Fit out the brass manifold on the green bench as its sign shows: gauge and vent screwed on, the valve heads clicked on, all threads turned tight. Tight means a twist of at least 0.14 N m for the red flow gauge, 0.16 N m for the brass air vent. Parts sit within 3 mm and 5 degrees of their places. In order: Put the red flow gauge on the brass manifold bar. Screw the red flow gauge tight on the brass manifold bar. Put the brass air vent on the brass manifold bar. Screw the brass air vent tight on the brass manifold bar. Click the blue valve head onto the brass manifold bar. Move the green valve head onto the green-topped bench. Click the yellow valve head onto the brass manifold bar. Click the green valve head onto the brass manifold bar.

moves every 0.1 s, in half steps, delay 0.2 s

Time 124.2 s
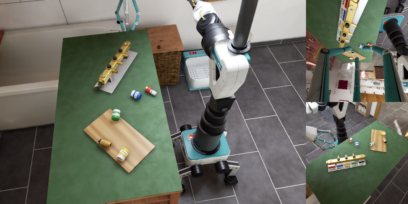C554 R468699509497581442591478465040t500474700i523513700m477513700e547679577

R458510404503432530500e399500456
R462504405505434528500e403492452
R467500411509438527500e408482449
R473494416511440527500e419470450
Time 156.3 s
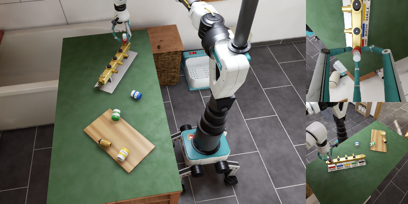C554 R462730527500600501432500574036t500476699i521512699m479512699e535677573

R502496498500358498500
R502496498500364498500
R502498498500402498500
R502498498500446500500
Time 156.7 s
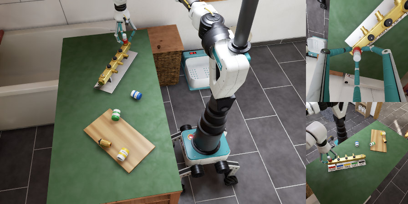C554 R462729527500600500400500501036t500476699i521512699m479512699e535677573

hold
hold
hold
hold
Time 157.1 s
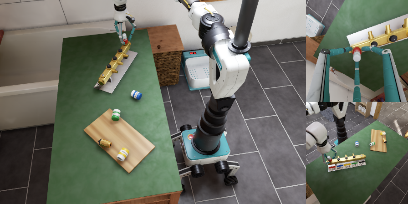C554 R462730527500600500405500468036t500476699i521512699m479512699e534677573

R504496498502502500500t500504500i496498500m504498500
R504496498500504500500
R504496498500510500500t500504500m504498500e502494502
R502498498500516500500t500504500i496498500m504498500e504496502
R502496500500526500500t500504500i501500500m500499500
R502498498500538502500t500501500i498499499m502498499
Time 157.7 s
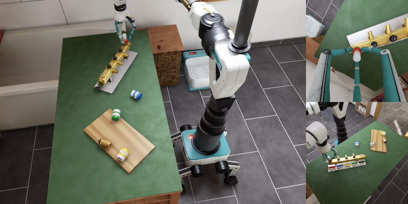C554 R462730526500600501405500470029t500479699i518510699m482511700e534677573

R502498498500560502500t500505498i492496497m507495497
R502498498500580502500t500509496i485493495m513492495
R502498498500602500500t500510496i485493495m513492495
R502496498500618500500
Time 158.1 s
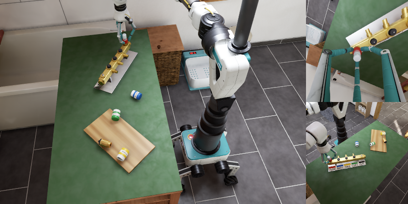C554 R462730527500600501400500490027t500481699i518509699m483510699e535677573

R502496498500630502500t500509498m512492496
R502496498500636502500i485494496
R502496498500636502500e504494504
R502496498500636502500
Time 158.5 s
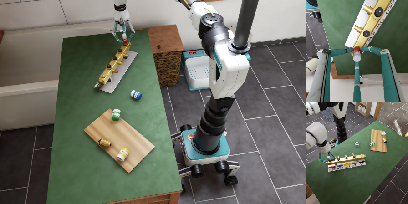C554 R462730527500600501409500542025t500481698i517509699m484510699e534677573

R502498500500636502500
R504498500500636502500
R504498500500638502500
R504498498500638500500
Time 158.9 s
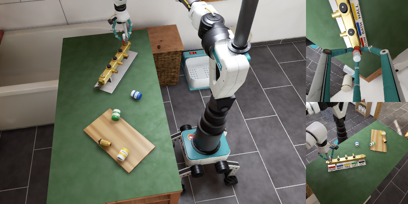C554 R462730527500600501474499597025t500481699i517509699m484509699e535676573

R502498498500636500500
R502498498500636500500
R502496498500636502500
R504496498500636502500
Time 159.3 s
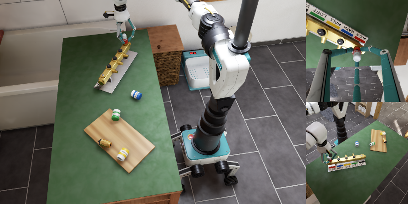C554 R462730527500600501541500591025t500481699i517509699m484509699e535677573

R504498498500636502500e502496502
R504498498500638502500
R502498498500638500500
R502498500500636500500
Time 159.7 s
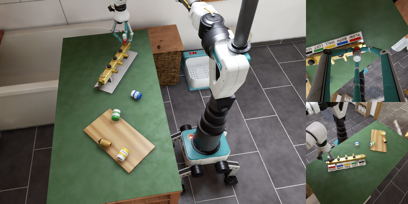C554 R462730527500600500596500527025t500481699i517509699m484509699e535677573

R502498498500636500500
R504498498500636502500
R504498498502636502500
R504496498500636502500
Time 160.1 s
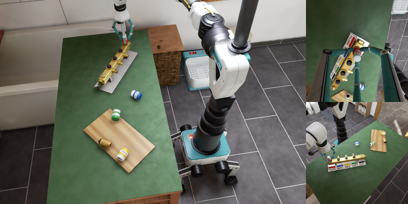C554 R462730527500600500587500451025t500481699i516509699m484509699e535677573

R502498498500638500500e500494502
R502498498500638502500
R502496498500638502500
R502498498500636502500
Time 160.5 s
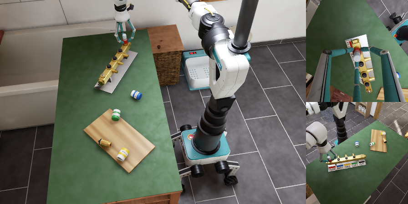C554 R462730527500600501528501404025t500481699i516509699m483509699e535677573

R502498500500636502500i486495495m513493496
R502498498500628500500
R502498498500594500500
hold
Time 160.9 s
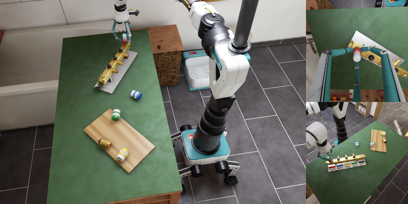C554 R462730527500600501452501412025t500481699i517509699m484510699e535676573

hold
hold
hold
hold
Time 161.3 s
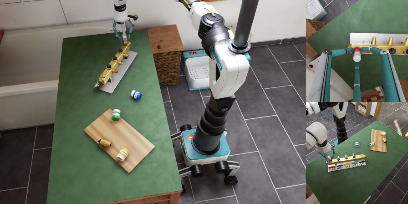C554 R462730527500600501422501438025t500482699i517509699m484510699e535677573

R502496498500496500500t500505499i492497498m507496498
R502496498500490500500t500501500i500500501m500500501
R502496498500474500500t500499500i501500500m499501500
R502498498500454500500t500498500i501501500m499501500
R502498498500420500500i502501499m499501499
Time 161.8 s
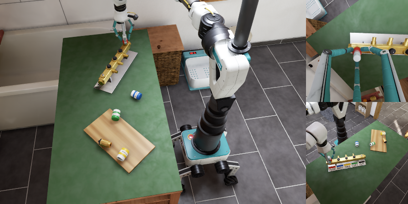C554 R462730527500600501422501437027t500481699i517510699m483510699e535677573

R504498498500390500500t500498500i502501500m498502500
R504498498500370500500i502501500
R504498500500362500500t500498500m498501500e502494502
R502496498500358500500i501501500
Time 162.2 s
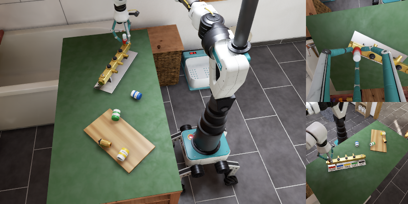C554 R462730527500600500460500408032t500478699i519511699m481511699e535677573

R502496498500356500500t500498500i501501500m499500500
R504496498502356498500
R504498500502356498500m499500500
R502498498502356498500
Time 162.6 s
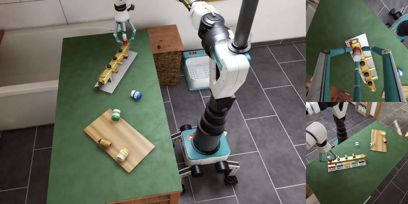C554 R462730526500600500539500408036t500476699i521512699m479512699e535676573

R502496498500356500500
R502496498500358500500
R504498498500358500500
R502498498500358498500
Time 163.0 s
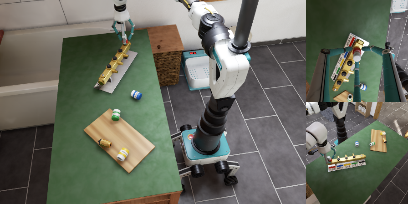C554 R462730527500600501594500466037t500475699i521512699m479512699e534677573

R502498498500356498500e504498504
R502498498500356498500
R502496498500356500500
R504496498500356500500
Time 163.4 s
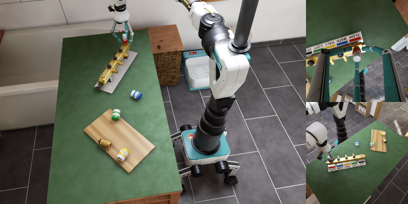C554 R462730527500600501589499545037t500475699i521512699m479512699e534677573

R504496498500356500500
R504498498500356498500
R502498498500356498500
R502496498500358498500e502498502
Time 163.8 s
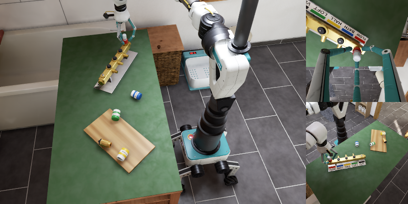C554 R462730527500600501528499596037t500475699i521512699m479512699e535677573

R502498498500358498500
R502496498500358500500
R502496498500356500500
R502498498500356500500
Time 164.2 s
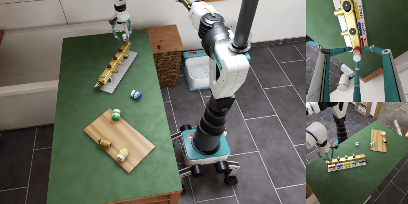C554 R462730527500600501458499591037t500475699i521512699m479512699e535677573

R502498498500356498500
R504498498500356498500
R504498498500364498500e504496504
R502496498500402500500
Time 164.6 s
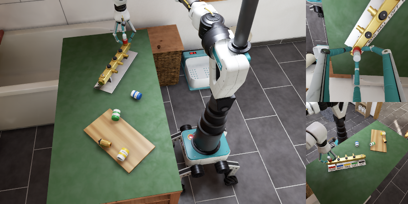C554 R462730527500600501402500521037t500475699i521512699m479512699e535677573

R502496498500446500500
hold
hold
hold
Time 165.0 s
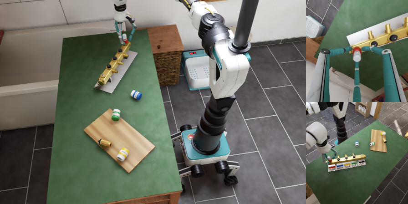C554 R462730527500600500404500471037t500475699i521512699m479512699e535676573

hold
R502496498500502500500t500504500i496497500m504498500
R502496498500504500500
R502496498500510500500t500504500m504498500
R504496498502516502500t500504500i496498500m504498500
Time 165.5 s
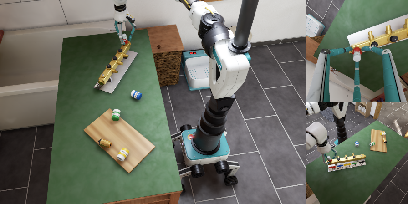C554 R462730527500600500405500469032t500478699i519511699m480511699e535676573

R504498500502526502500t500504500i499500500m504498500
R504498500500540502500t500501499i497499499m502498499
R502498498500560500500t500505498i491495497m507495497
R502498498500580500500t500508497i486493495m511492495
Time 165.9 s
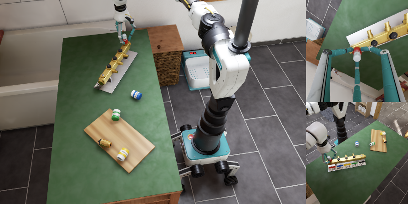C554 R462730527500600501403500476028t500480700i518510700m483511700e535676573

R502498498500602500500m510492496
R504498498500618502500
R504496498500630502500t500508498
R502496498500634502500t500509497i485496495m510490496
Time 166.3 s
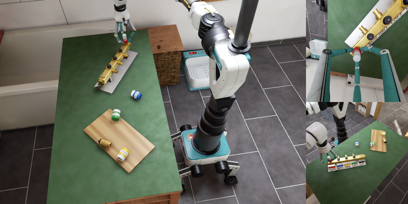C554 R462730527500600501403500525026t500481699i517508699m485511699e535677573

R502496498500636502500i482497495m509488496
R502498498500632502500t500509497i481501495m507485496
R502496498500470500500i481502495m505484496
Ri481506496m504481496
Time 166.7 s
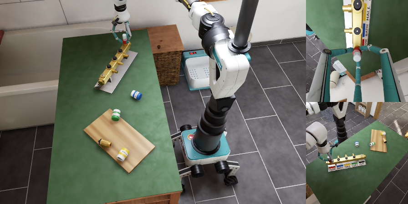C554 R462730527500600501447499585025t500481698i519504699m488513699e535677573

R504496500
hold
hold
R506498501500504500500
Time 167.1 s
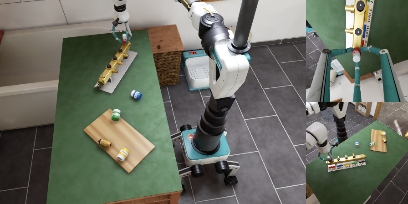C554 R461730526500600501431500573025t500481698i515507699m483511699e534677573

R506498501500516500500
R506498501500524500500
R506498501500526500500
hold
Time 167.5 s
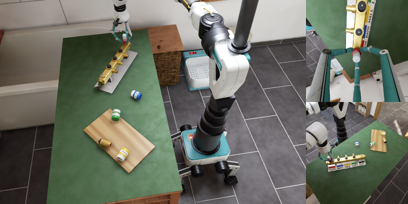C554 R461730526500600501432499574025t500481698i515507699m483511699e534677573

R506498501500512500500
hold
hold
hold
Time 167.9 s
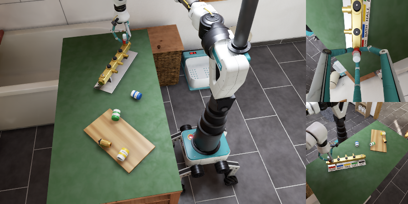C554 R461730526500600500440499580025t500481698i516506699m483512699e535677573

R504496500500500500500
hold
hold
R504498500t500509498i485504497m510483495
Rt500508498i489500497m510488496
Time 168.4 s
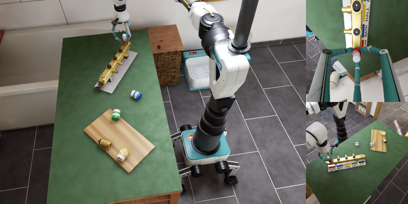C554 R461730526500600500440500580025t500481698i516506699m484512699e535677573

Rt500503500i495501499m503494499
R506496501t500499500i500500499m499500500
R506496501502502500500i501501500
Rt500498500i501502500m498500500
Rt500498500i500502500m497501500
Rt500496500i502504500m495503500
Rt500490500i509510500m491504500
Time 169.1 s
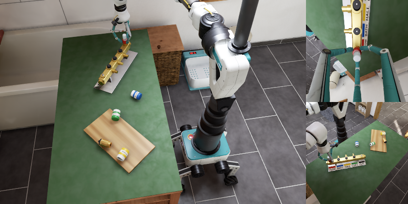C554 R462730527500600501440499580029t500479699i519506699m483512699e535677573

Ri510511500
Ri507506500
Rt500498501i501501500m498500500
hold
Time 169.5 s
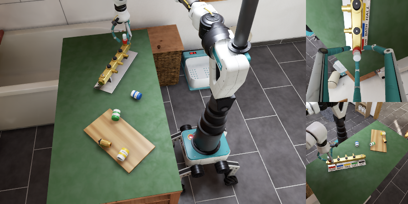C554 R462730527500600501440499580051t500469699i528516699m474516699e535677573

R504496498
R504484498
R502468498
R501436494500502500500
R501408488500504498500
R495414452500508498500
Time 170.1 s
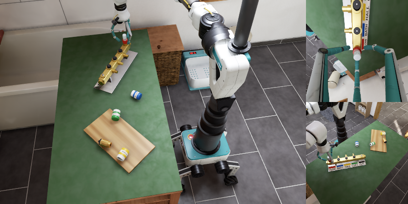C554 R462728527500600501440499580052t500468700i528516699m472516699e534677573

R488442405500512496500
R481476367500516496500
R477494348500516496500e404490441
R478504343498516496500e407480435
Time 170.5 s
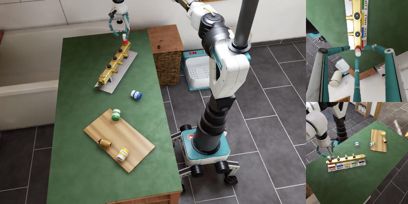C554 R461716521501600501443500582052t500468700i528516699m472516699e526675569

R480506341498514496500e410470429
R480510341498514496500e416468426
R480512341500514498500e415474416
R480514343500514498500e416482408
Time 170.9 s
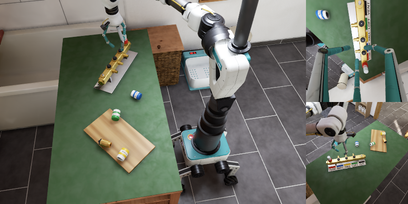C554 R457716495504600500451502587052t500468700i528516699m472516699e510672558

R480514343498512498500
R480516343498512498500
R480518343498512498500
R478520343498512498500
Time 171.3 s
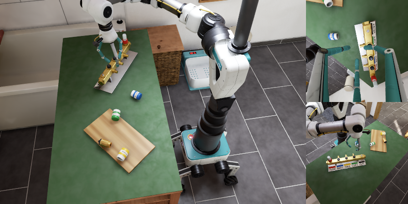C554 R453718469505600500458503591052t500468700i528516699m472516699e495668542

R480520343498512498500
R480522343500512498500
R480524343500512498500
R480526343500514498500
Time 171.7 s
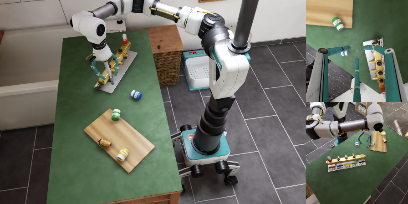C554 R449722443507600499465504593052t500468700i528516699m472516699e483668522

R480528345498514498500
R480530345498512498500
R480534347498512498500
R481538351500512498500
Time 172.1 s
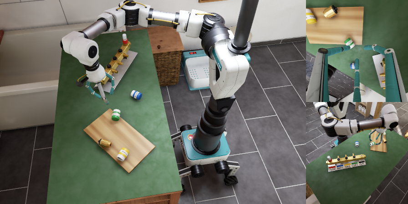C554 R446726421509600498471504596052t500468700i528516699m472516699e476669498

R481542355500514498500
R483546373500514500500
R487548397500512500500
R493542430
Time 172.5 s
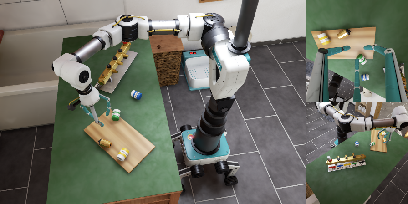C554 R442732395512599497478505597052t500468700i528516699m472516699e475672473

R496534458498506500500
R500520480
R501510492
hold
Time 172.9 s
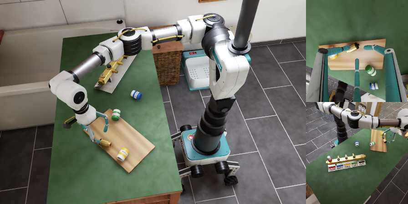C554 R440740378513599497484505599052t500468700i528516699m472516699e478675457

hold
hold
hold
hold
hold
